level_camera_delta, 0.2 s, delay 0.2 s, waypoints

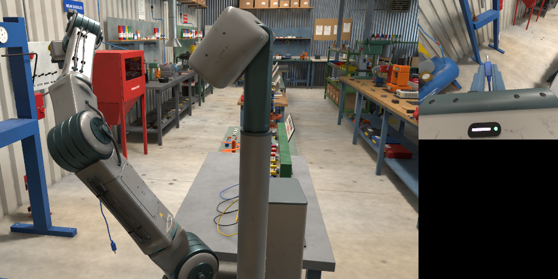R -432 82 1099, -54 42 73, 80 0 60, 12. Base. Camera 773, 0 28 96, 100 0 0

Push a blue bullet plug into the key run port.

R501500499500499500488 B539499482
